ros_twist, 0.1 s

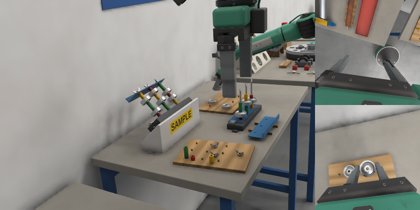R 777 -579 81, 47 -5 -88, -12 -99 -1, 48. L 393 579 453, 0 0 -100, 0 -100 0, 110. Base. Camera 264 1134 611, 43 -84 -32, -90 -43 -10

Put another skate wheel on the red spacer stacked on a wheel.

right_twist: {linear: {x: -0.149, y: 0.098, z: 0.170}, angular: {x: 0.00, y: 0.00, z: 0.00}}
right_gripper: {position: 0.038}
left_twist: {linear: {x: 0.000, y: 0.000, z: 0.000}, angular: {x: 0.00, y: 0.00, z: 0.00}}
left_gripper: {position: 0.110}
cmd_vel: {linear: {x: 0.000, y: 0.000}, angular: {z: 0.00}}
